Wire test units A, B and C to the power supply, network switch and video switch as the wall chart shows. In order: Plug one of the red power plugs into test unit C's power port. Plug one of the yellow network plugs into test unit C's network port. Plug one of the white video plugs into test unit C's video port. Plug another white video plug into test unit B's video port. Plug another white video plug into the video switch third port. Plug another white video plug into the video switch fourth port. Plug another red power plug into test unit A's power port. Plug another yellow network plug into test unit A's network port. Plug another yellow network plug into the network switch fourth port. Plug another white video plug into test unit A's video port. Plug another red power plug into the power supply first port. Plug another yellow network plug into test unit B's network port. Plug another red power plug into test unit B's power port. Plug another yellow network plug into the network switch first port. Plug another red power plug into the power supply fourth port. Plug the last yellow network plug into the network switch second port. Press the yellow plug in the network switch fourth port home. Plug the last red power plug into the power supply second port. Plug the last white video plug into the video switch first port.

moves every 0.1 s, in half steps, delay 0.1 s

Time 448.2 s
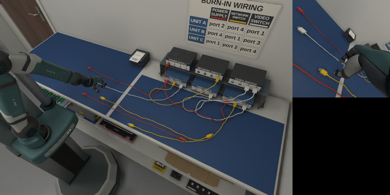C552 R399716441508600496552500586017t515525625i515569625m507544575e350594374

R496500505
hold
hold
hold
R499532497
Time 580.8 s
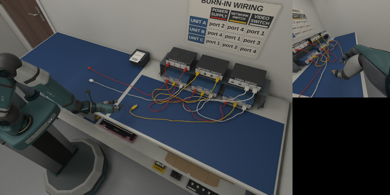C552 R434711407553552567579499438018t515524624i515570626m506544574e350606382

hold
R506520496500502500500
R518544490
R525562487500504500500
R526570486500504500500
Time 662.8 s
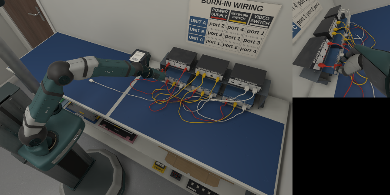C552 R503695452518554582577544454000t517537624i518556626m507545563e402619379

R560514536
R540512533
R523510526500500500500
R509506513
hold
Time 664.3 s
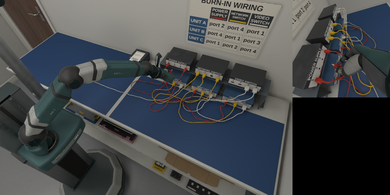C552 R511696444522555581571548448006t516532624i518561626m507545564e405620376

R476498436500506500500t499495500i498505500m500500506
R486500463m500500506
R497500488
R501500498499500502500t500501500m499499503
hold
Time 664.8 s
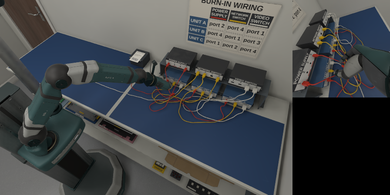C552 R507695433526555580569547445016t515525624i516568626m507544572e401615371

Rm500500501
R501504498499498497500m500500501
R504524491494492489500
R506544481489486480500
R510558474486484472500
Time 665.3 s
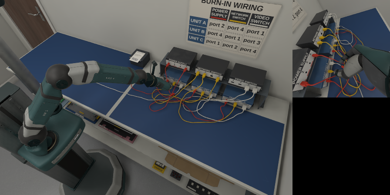C552 R508699431525556579573542447015t515526624i516568626m506543574e403616371

R511564472484482468500
R511566472482482468500
R511564472482484468500
R508558473483486470500
R505548478487490476500
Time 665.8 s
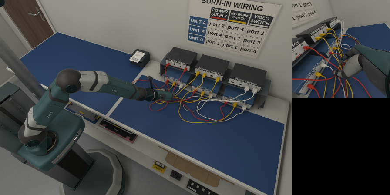C552 R511715425529560574588513455015t515526624i516568626m506543574e409623371

R503528488493494486500
R502508496498498495500
hold
hold
R474496510503498499500
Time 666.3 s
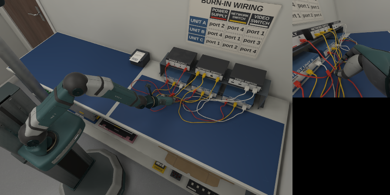C552 R512721422532562572591499459015t515526624i516568626m506543574e412627371

R450496523505496498500
R462508535505494498500
R491522544503494499500
R517528541
R531524529
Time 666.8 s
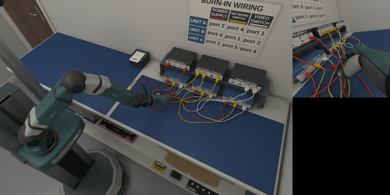C552 R505723429530559575593499463015t515526624i516568626m506543574e411627375

R536518517
R539512507
R526506501
hold
hold
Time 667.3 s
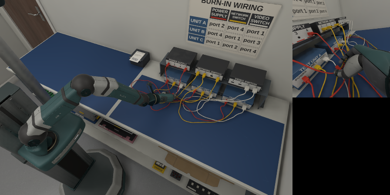C552 R514728434530559575593500463015t515526624i516568626m506543574e416636377

hold
R504510502
R505520504
R504526506
R504524506
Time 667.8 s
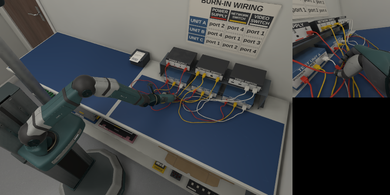C552 R514730434530559575593499463015t515526624i516568626m506543574e417638378

R503514503
hold
R501500498i499500499
hold
Rt500504500i500495500
R502500501i500497500
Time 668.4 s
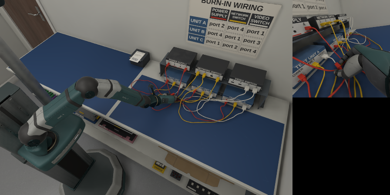C552 R515733435530559575593499463015t515526624i515567625m506543574e418641378

R504500502t500504500i500496500
Rt500504500i500496500
hold
Rt499503500i500496500
Rt499504500i500495500
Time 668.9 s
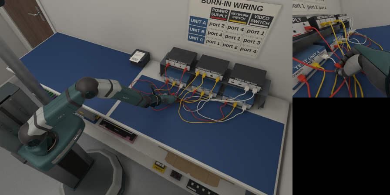C552 R516733435530559575593499463006t516532624i516562625m506543574e418641378

Rt500504500
Rt501506498i501494498m500500499
R499496502t501513496i502487495m500500497
R497490501t502518494i503482493
R494484499500500500500m500500497
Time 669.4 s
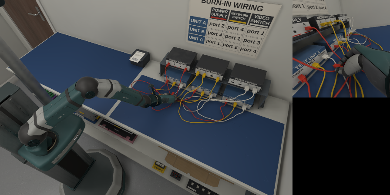C552 R515733435530559575593499463001t515535624i516558625m506544573e418641378

R491480500m500500497
R493488501m500500497
Rm500500497
hold
Rm500500497
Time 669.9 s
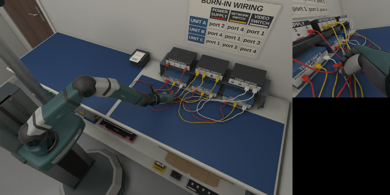C552 R514730435530559575593500464001t514535624i516558625m506544568e416638378

hold
hold
R500498500500500500500m500500497
hold
hold
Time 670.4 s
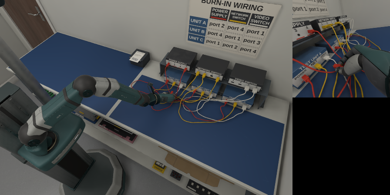C552 R514730435530559575593500464001t514535624i516558625m506544564e416638378

Rm500501498
hold
hold
hold
hold
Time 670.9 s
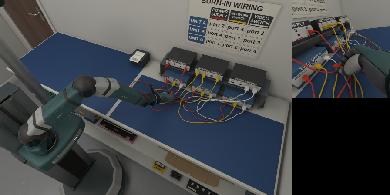C552 R514730435530559575593500464001t514535624i516558625m506545562e416638378

hold
hold
hold
hold
hold
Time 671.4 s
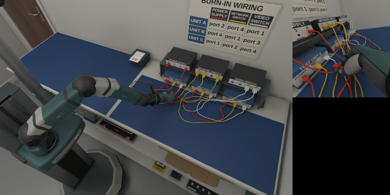C552 R514730435530559575593500464001t514535624i516558625m506545562e416638378

hold
R502474501504502502500
R505444502507504503500
R506416505511506505500
R510400507515508507500
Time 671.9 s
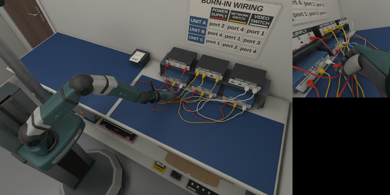C552 R515722436530556577592503462001t514535624i516558625m506545562e415634377

R512394508516508507500
R510398507515508507500
R506418505511506505500
R505442504509504504500
R504470502
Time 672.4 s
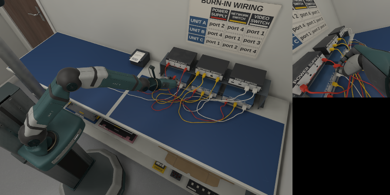C552 R517696437533548581589513456001t514535624i516558625m506545562e407622374

R502490501
R500498500500500500500
R500500500
hold
hold
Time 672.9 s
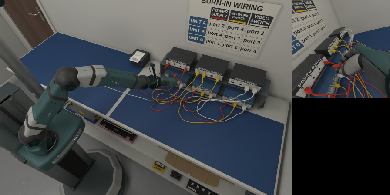C552 R518693438533547582589514456001t514535624i516558625m506545562e406621374

hold
hold
B495500499
B482500497
B467500494
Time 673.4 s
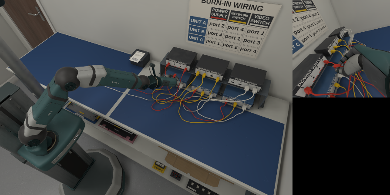C552 R517694438533547582589514456001t514535624i516558625m506545562e406621374

B456500491
B451500490
B454501490
B463500492
B478500497
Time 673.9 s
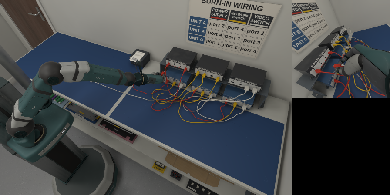C552 R499693444536547580587514453001t514535624i516558625m506545562e387621383

hold
hold
hold
hold
hold
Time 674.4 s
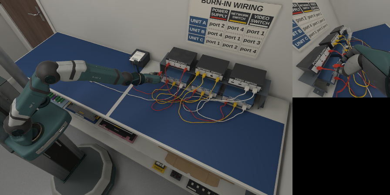C552 R496693445536547580587514453001t514535624i516558625m506545562e382621385

hold
R531506519502500501500
R562512542
R580522556503498499500t504516495
R581522559503498499500
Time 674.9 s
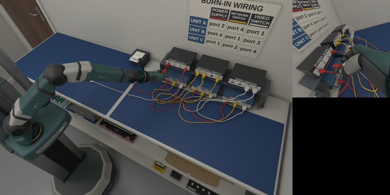C552 R507696453535546581587515453001t514535624i516558625m506545562e390633390

R560518551503498499500
R536516541503498499500
R517508521
hold
hold
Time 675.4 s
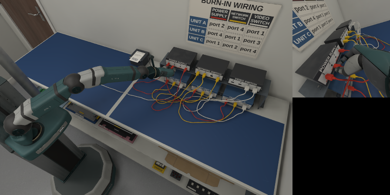C552 R517699462534545582588516455001t515535624i516558625m506545562e396649394

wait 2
R500500500
R502500501498500499500
R505500502496498500500
R505500502496498500500
R503500503
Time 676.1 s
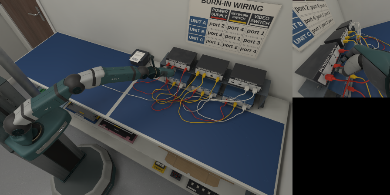C552 R517700462534546582588515455001t515535624i516558625m506545562e396651394

R503498503
R503500503
R502500505
R502498505
hold
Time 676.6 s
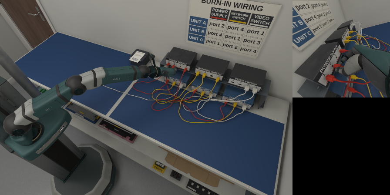C552 R518700464533547582588515456001t515535624i516558625m506545562e397654395

R501500503
hold
R501500503
hold
hold
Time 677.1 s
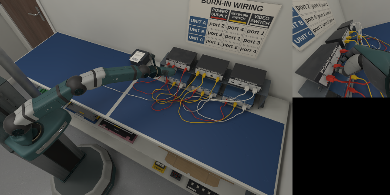C552 R518699464533547582588515456001t515535624i516558625m506545562e397654395

R502500505500500500500t504524490i504476489m500500501
R501502507t505527488i505474487
R500502511500498500500i505473487
R500502515
R500500515m500500499
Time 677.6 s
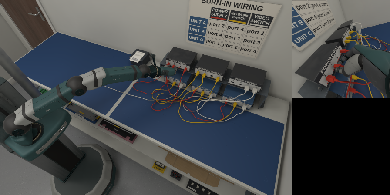C552 R518699464533547582589515456000t514536624i516558625m506545563e397655395

R500502515
R499502517
R500502520500498500500
R502502521
R501502522
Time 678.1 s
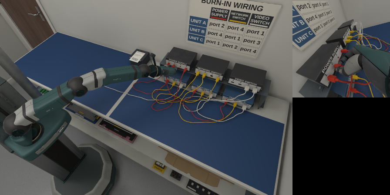C552 R519699465533547582589515456000t514537624i516558625m506545562e397657396

R498504523t505526489
R497504521
R496500514
R500500511
hold
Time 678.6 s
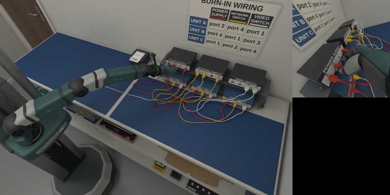C552 R519699466532547582589515456000t514537623i516559625m506545562e397658396

hold
R499500508t502513496i502485495
R498500504498500499500t500500499i500499500
R499500502t500498500i500502500
R499500502t500496500i500504500
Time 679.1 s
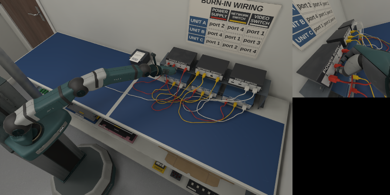C552 R519699466532548582589515456001t513536624i516559626m506545562e397658396

R500496500
R497490497t500497500
R492476488m500500502
R487460476500502500500t501498500
R477448463500504500500m500499507
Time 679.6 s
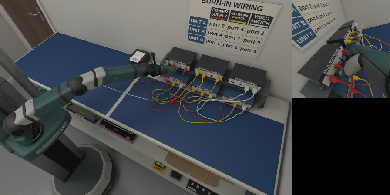C552 R518697465533548582589514456008t513532624i516563626m506545563e397654395

R472446454500504500500t502499501m500497506
R474454460m500499507
R481466469499502502500m500501504
R489482486m500501504
hold
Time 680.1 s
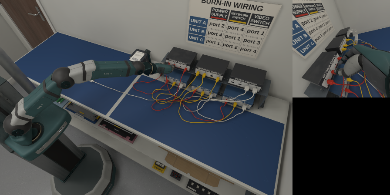C552 R512684454535547581587514453009t515530625i516563626m507544572e390633389

hold
hold
R470506513494494499500t500495500i500505500m500500501
R436512526486486498500t500491500i500508500
R406516537479478497500t500492500
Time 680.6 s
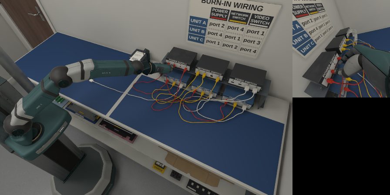C552 R510685455534549580588514455010t515529625i516564626m507544574e389631389

R390522544474474499500
R382526552472470498500
R379526555472468498500
R378526552473466497500
R378526552473466497500
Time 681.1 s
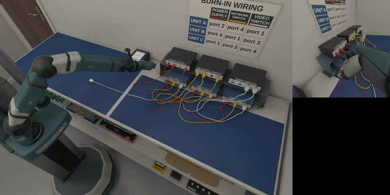C552 R480691466516566573597503476021t515522625i516571626m507544574e376618392

R375526549473464497500
R373526543472462494500
R371528538472462494500
R369530533472460494500
R369530528472460494500
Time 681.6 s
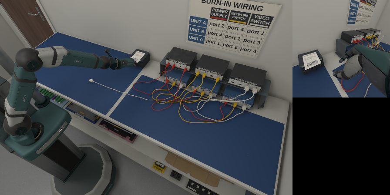C552 R442700477497584554599495513021t515522625i516571626m507544574e361608394

R367530523475458493500
R364530515476456491500
R364530509474456490500
R365532502474454490500
R364534500476454491500
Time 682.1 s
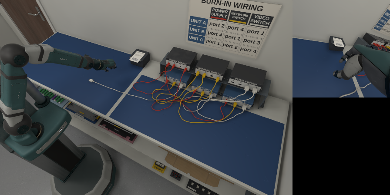C552 R410708479489594532587493548021t515522625i516571626m507544574e351603394

R364534500476452489500
R371536499478452490500
R405540501484464493500
R442544502491478496500
R470532504
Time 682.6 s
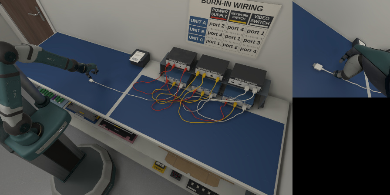C552 R379718477491599508560499580021t515522625i516571626m507544574e342601396

hold
hold
hold
R484520517498494499500
R468540532498488499500
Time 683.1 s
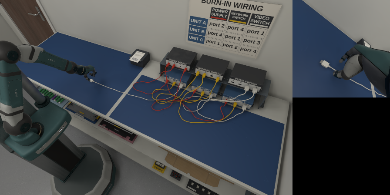C552 R375722478491599506556500583021t515522625i516571626m507544574e342603400

R467548533499488497500
R475546526499490497500
R485538513501494498500
R493530506
R497516501
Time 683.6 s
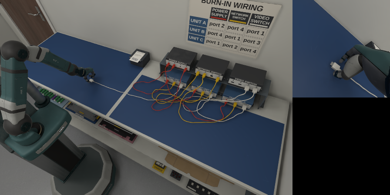C552 R369734484492600504548500587021t515522625i516571626m507544574e343609408

hold
Ri499501500
hold
Rt500506500i499494500
hold
Ri500493500
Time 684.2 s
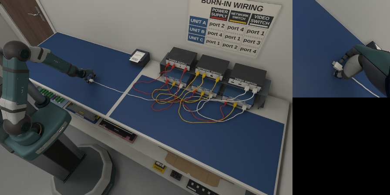C552 R368735485493600505548499588018t515524625i515571626m507544574e343610410

Rt500505500i501491499
Rt500504500i501490499
Rt500504500i501490499
Rt500504500i501492500
Rt500503499i501494498
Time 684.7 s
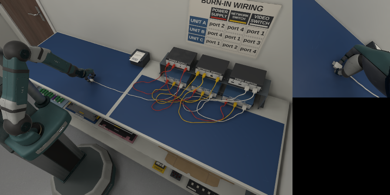C552 R369735485493600505548499588009t515530625i515564627m507544574e343610410

Rt501508497i502489496m500500498
Rt501514495i503484494m500500497
Rt502516495i503483494m500500497
Rt501515495m500500497
R499498497m500500497
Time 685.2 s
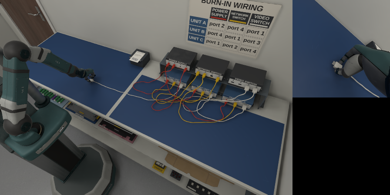C552 R369735485493600505548499587007t515531624i516562626m507544572e343610410

R499478497m500500497
R500458500m500500497
R498466499
Rt502515496m500500497
hold
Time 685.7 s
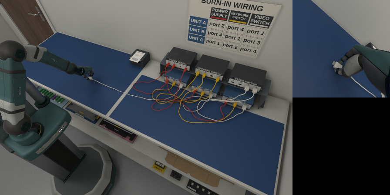C552 R368729484492600505548500588007t515531624i516562626m507544567e342607406

Rm500500497
R503498499499502502500
R514498502495520515500
R527498503491540529500m500501498
R539498502489558539500
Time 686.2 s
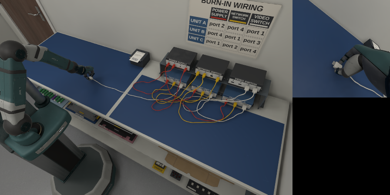C552 R370729485485599503557506582007t515531624i516562626m507544564e342607406

R546498501486572544500
R548498502484580545500
R549498503484580541500
R543506513482572534500
R531514523484558526500
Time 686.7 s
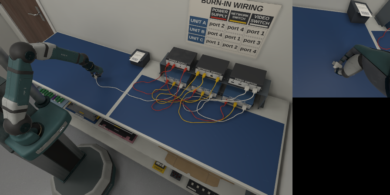C552 R380728486452587514586544525007t516531624i516562626m507545562e349612409

R515520535489534515500
R501522540496508505500
R497514527
R498504510
R499500502503500499500
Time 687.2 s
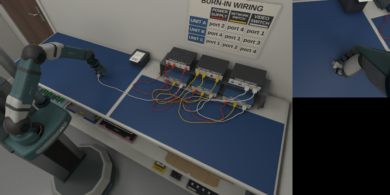C552 R383733495447583517585553505007t516531624i516562626m507545562e353621417

hold
hold
hold
Rt501508498i501492498
Rt500501500i500499500
Rt500498500i500502500
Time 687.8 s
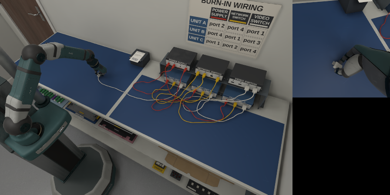C552 R383733495447583518585553505008t515531624i516563626m507545562e353621417

Rt500496500i500504500
Rt500490500i500510500m500500502
Ri500509500m500499507
Rt500495500i499505499m500499508
Ri499503500m499499507
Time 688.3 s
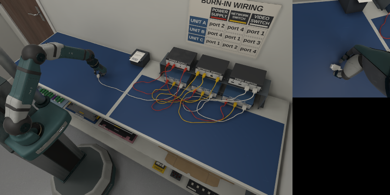C552 R383733495448583518585553505021t515521624i516571625m507544568e353621417

Ri499503500m499500505
hold
R501484498i499503500m500500502
R505456498i499503500
R507452485518504490500i500501500m500500501
